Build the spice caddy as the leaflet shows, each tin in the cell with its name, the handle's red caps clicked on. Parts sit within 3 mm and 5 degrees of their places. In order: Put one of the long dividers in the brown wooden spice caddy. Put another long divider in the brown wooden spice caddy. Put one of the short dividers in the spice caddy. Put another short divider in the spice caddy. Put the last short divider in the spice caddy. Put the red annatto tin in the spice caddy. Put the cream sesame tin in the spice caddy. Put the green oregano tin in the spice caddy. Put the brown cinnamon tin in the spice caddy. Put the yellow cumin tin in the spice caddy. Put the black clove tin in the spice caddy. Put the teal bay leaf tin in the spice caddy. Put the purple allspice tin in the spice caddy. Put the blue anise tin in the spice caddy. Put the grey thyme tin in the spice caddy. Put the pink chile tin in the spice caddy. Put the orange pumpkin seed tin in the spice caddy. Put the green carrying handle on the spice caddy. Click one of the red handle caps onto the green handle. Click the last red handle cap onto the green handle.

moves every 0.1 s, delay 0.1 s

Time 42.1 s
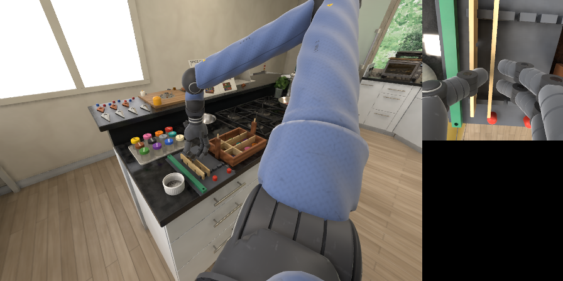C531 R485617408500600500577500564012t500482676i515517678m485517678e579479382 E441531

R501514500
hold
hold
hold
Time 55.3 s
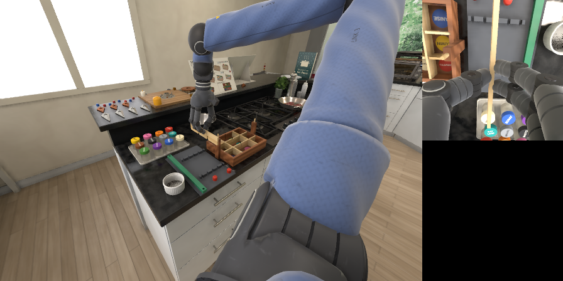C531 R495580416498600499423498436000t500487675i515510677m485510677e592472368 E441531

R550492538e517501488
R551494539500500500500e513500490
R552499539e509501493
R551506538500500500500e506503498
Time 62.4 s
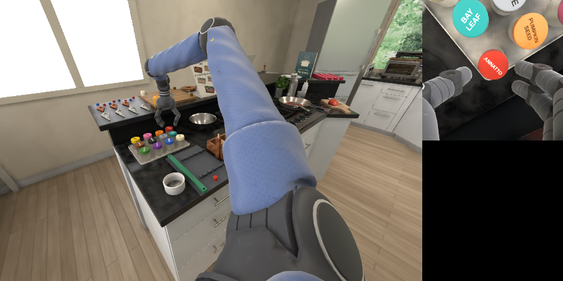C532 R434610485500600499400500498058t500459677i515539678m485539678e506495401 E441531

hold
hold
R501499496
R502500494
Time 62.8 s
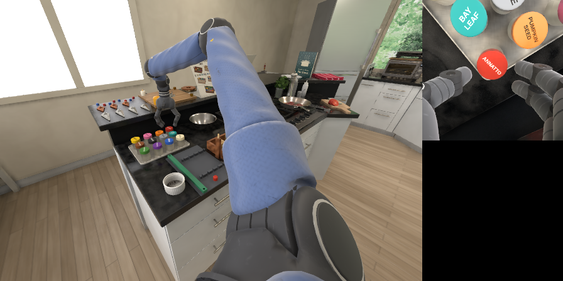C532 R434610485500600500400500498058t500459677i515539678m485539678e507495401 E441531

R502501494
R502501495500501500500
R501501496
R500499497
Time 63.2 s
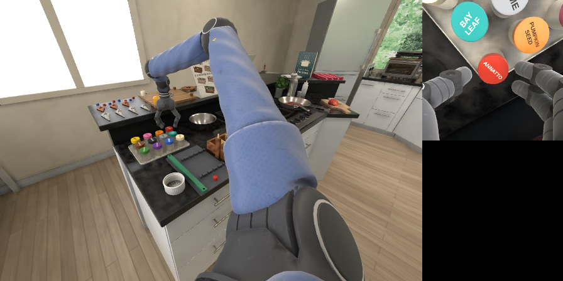C532 R434611484500600500400500499058t500459677i515539678m485539678e508495402 E441531

hold
hold
hold
hold
R501507499t500509500i500492501m500492501
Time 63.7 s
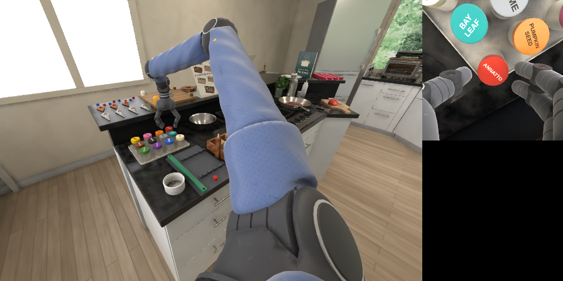C532 R434611484500600500400500499058t500459677i515539678m485539678e508495402 E441531

R501515498t500503499i500499500m500498500
R500512498t500512497i500492498m500491498
Rt500505500i500495500m500494500
R500497498i500496501m500496501
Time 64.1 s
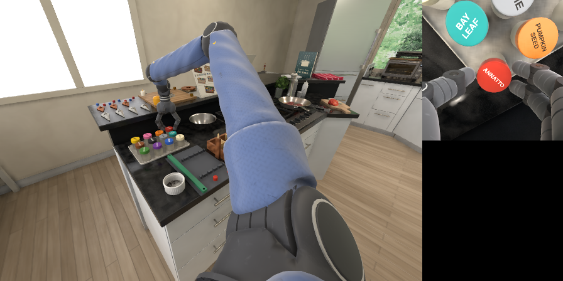C532 R434616483500600500400500499047t500466676i515535677m485534678e508497402 E441531

Rt500500501i500500501m500500501
Rt500511497i500493498m500492498
Rt500521493i500485496m500485495
Rt500520493i500485496m500485495
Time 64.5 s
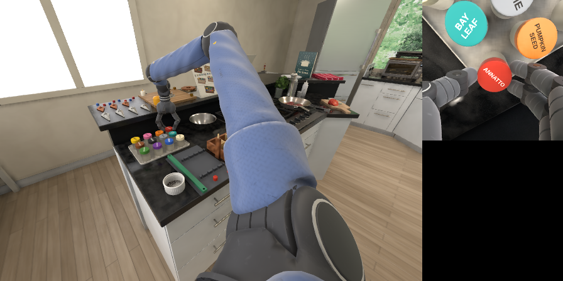C532 R434616484500600500400500499039t500470676i515532678m485531678e508497403 E441531

R500497499t500519494i500484496m500484496
R501490498t500518494i500485496m500485496
R501483498t500516495i500486497m500486497
R502473497i500487497m500487497
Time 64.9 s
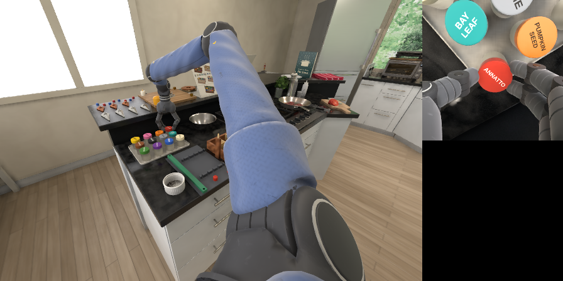C532 R435614483500600500400500499038t500471676i515531678m485531678e509496402 E441531

R505466496t500515496
R512460493500497500500t500514496i500488497m500488497
R520457490500494500500
R532461484500489500500t500513496i500489497m500489497e529483494
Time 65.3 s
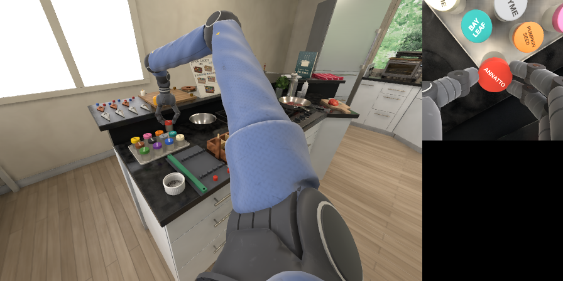C532 R438599482499600500400499496038t500470676i515531678m485531678e515487398 E441531

R542470479500484499500t500512496i500490497m500490497e541486494
R548483477500481499500e547488494
R549493475500480499500i500490498
R549499475499478499500t500513496
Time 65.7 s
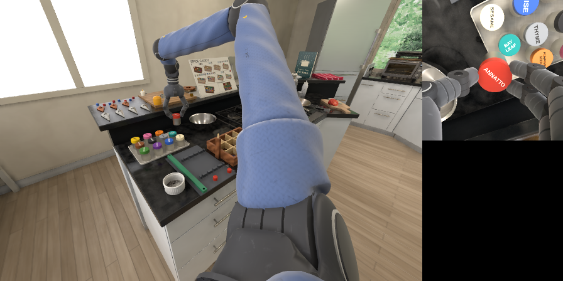C532 R456589474499600501404500472038t500470676i515531678m485530678e538480394 E441531

R548502475499477499500
R547502476499478499500
R546502477500479499500
R545502477500479499500e537496486
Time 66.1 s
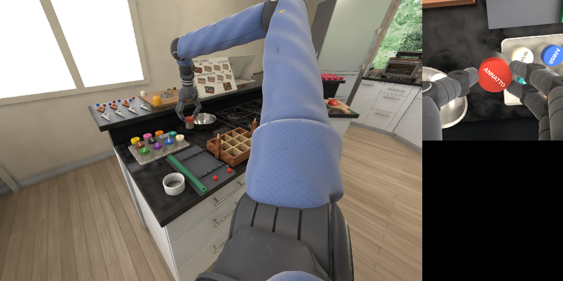C532 R474590465499600500416499445038t500470676i515531678m485531678e555479391 E441531

R545503476499480499500e525478475
R546502475499481499500e521472471
R545502477500483499500e527484477
R541505479500486500500e530497484
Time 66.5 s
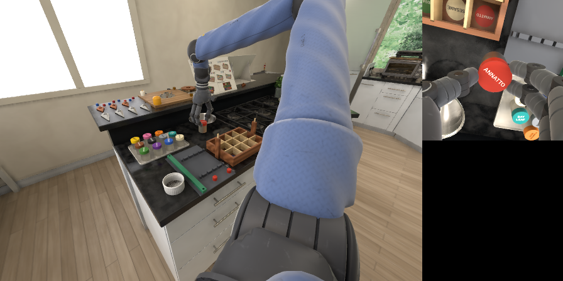C532 R493592455499600500437500422038t500470676i515531678m485531678e570471380 E441531

R534508484499491500500
R525509488499494499500
R515508491500497499500
R507506494
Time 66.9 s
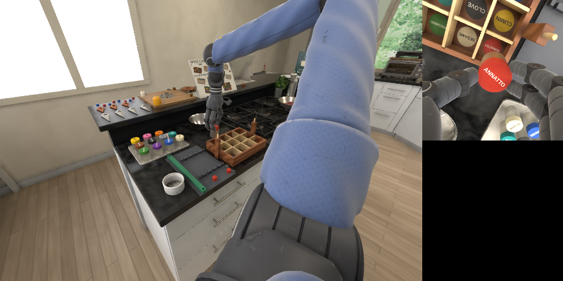C532 R507596448499600499450499413038t500470676i515531678m485531678e582471373 E441531

R503502497
hold
hold
R501506500499500499500
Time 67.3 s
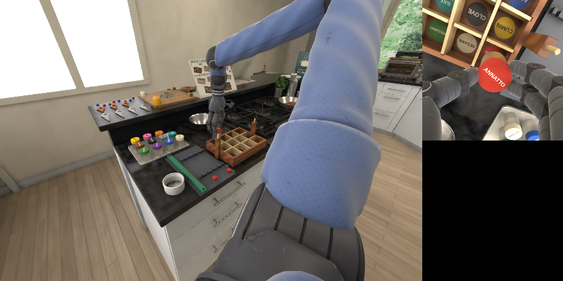C532 R510598447500600500451499413038t500470676i515531678m485531678e584471373 E441531

R500515501499500498500
R500524501499500499500
R500527500
R501524498
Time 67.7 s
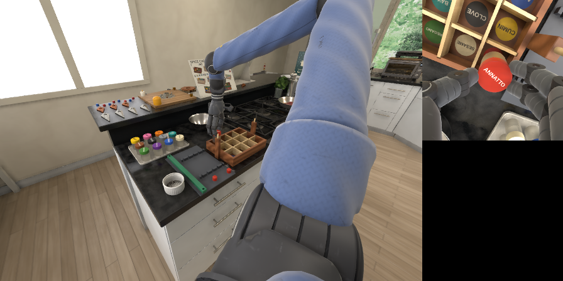C532 R510606448501600498451499413038t500470676i515531678m485531678e582476378 E441531

R501518497
R500511498
R500506498
R500502498
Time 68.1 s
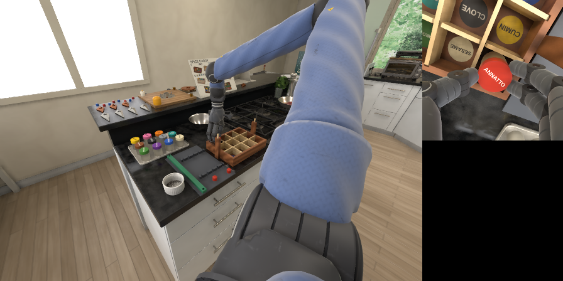C532 R510614448501600498451499413038t500470676i515531678m485531678e583480380 E441531

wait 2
Rt500507498i500495499m500495499
R500499498t500499500i500499500m500499500
Rt500498500i500501500m500501500
R501498499t500498500i500503500m500503500
R501492499t500497500i500504500m500504500
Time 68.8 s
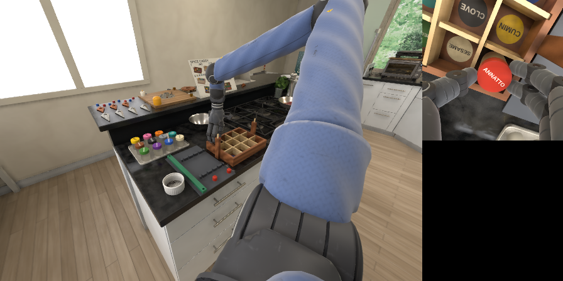C532 R510614448501600498451499413042t500468676i515533678m485532678e583480380 E441531

R499485499t500492500i500508500m500508500
R492480499500499500500i500505500m500506500
R484478501500498500500e484491502
R470482504500494500500e473492507
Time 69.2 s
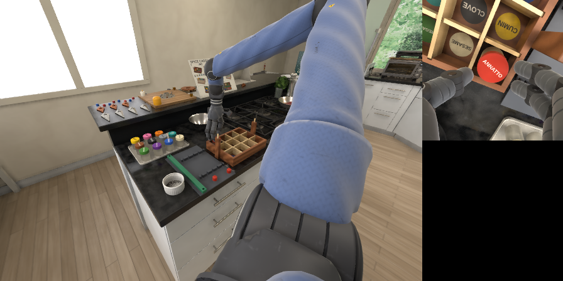C532 R507609448501600498452499413056t500461676i515539678m485539678e581478379 E441531

R458489507501489500500e466499515
R451496508501486500500e464507520
R448498508501483501500e468517525
R448499507501482501500e471523526
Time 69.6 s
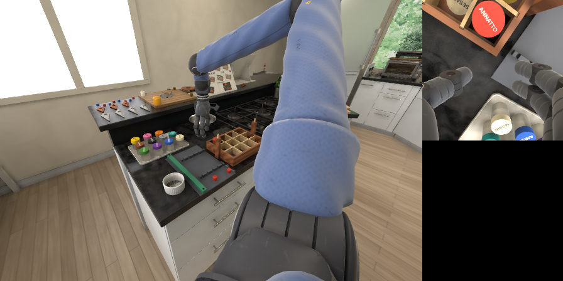C532 R489605452502600499467499405057t500460676i515539678m485539678e568475384 E441531

R450500507501483502500
R453502507501484502500
R455502506501486501500
R462504504501490501500
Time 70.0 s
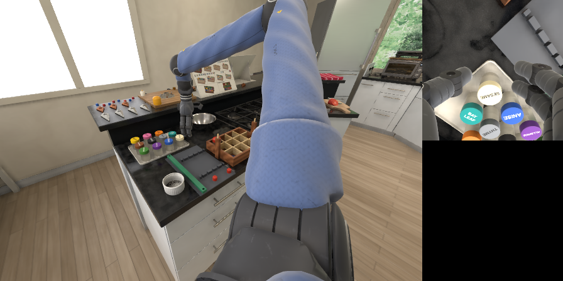C532 R467606456501600499492499400057t500460676i515539678m485539678e552479391 E441531

R471506503501493501500
R482507503
R491507501500499501500
R496504500
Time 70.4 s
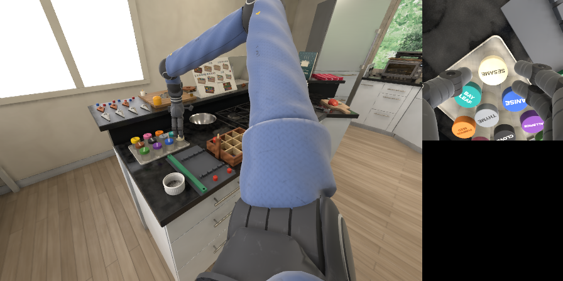C532 R456610458501600500501500400057t500460676i515539678m485539678e538479394 E441531

hold
R500498498501500501500
hold
Ri500499500m500499500
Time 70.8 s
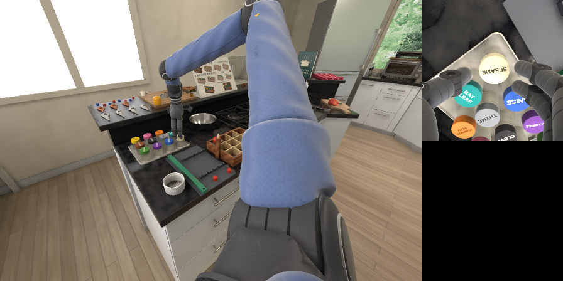C532 R455611458500600500501500400057t500460676i515539678m485539678e538480394 E441531

R501505498t500508500i500491500m500491500
R502514498t500503500i500497500m500497500
R502515498t500512498i500491498m500491498
Rt500504500i500495500m500495500
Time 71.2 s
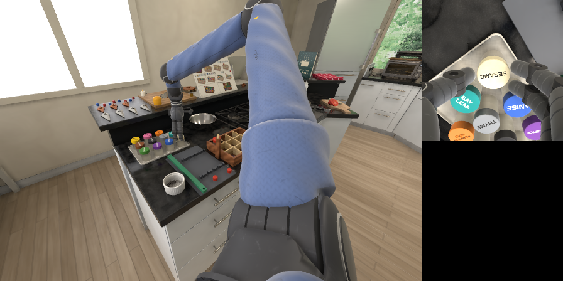C532 R456615458500600500501500400047t500464676i515534678m485534678e538482395 E441531

Rt500503501
Rt500504500i500497500m500497500
R500498498t500515495i500490497m500490497
Rt500524491i500483494m500483494
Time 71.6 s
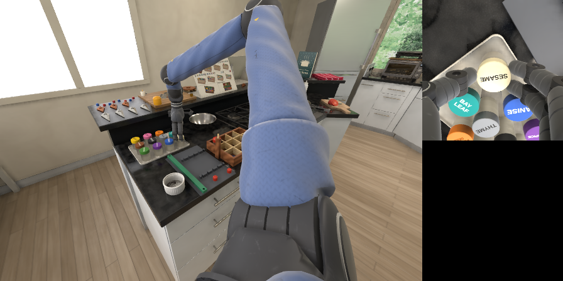C532 R456616458500600500501500400039t500469676i515530678m485531678e538483396 E441531

Rt500520493i500485495m500485496
Ri500484496m500485496
R501493498t500519494i500485496
R501487498t500518494m500486496
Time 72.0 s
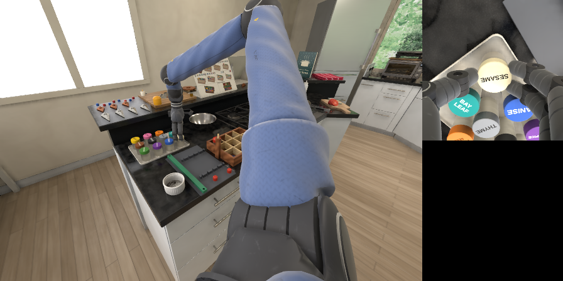C532 R456616458500600500501500400038t500470676i515530678m485530677e538483396 E441531

R507481498t500518495
R516478499t500517495i500486496m500487497
R528477499500499500500
R539478499
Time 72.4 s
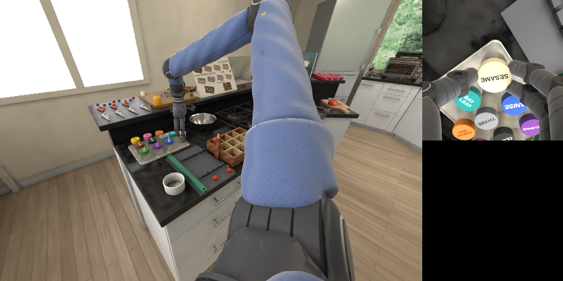C532 R463607457500600500502500400038t500470676i515530678m485530678e546479392 E441531

R547479500500498500500t500516495i500487497
R554480500500497499500m500488497
R557481499500497499500t500515496
R558482499499497499500
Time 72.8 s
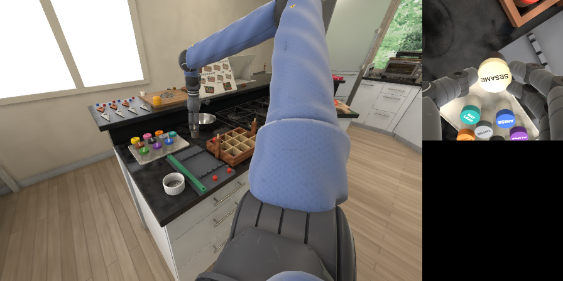C532 R482600458499600500505500400038t500470676i515530678m485530678e559477388 E441531

R558483499499496499500i500488497
R557484500500497499500m500489497
R553488500500498498500t500514496
R548493499500498498500i500489497
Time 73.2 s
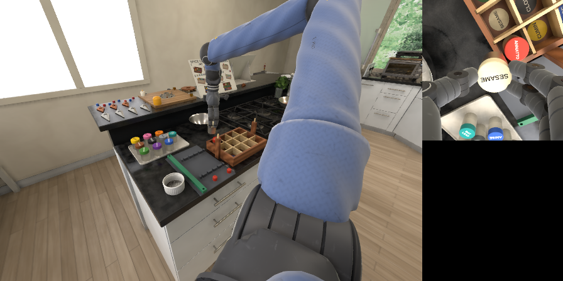C532 R506594458499600500510500400038t500470676i515530678m485530678e577474379 E441531

R539499499
R529505499500499499500t500513496m500490497
R518509499
R509509499
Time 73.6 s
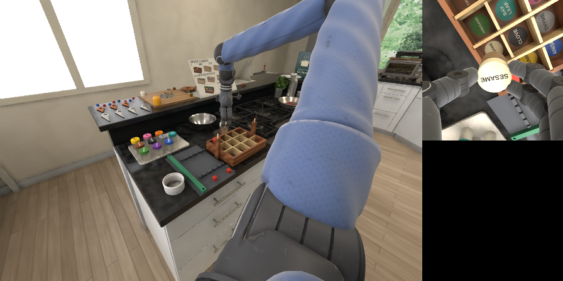C532 R521595458499600499512499401038t500469676i515530678m485530678e586474374 E441531

R503505499
hold
hold
hold
hold
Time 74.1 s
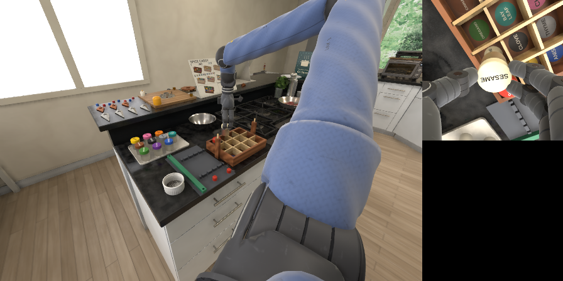C532 R522598458500600499512499401038t500469676i515530678m485530678e587475374 E441531

R499506498
R497515498501500500500
R498523498
R500527498
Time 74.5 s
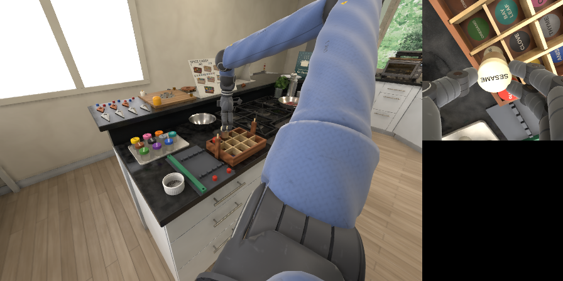C532 R522604458500600500512500401038t500469676i515530678m485530678e587478376 E441531

R501524498
R500519498
R500511498
R500506498
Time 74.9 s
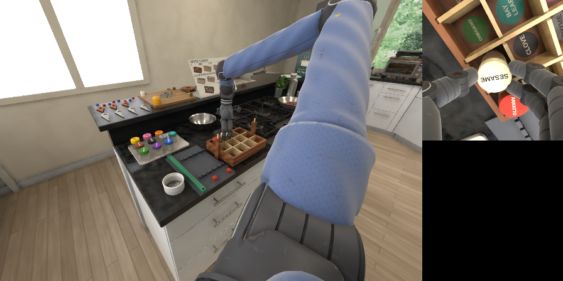C532 R522613458500600500512500401038t500469676i515530678m485530678e588483379 E441531

R500502498
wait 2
R501499499t500507498i500494499m500495499
Rt500501500i500500501m500500501
Rt500499500i500501500m500501500
R500497498t500497500i500503500m500503500
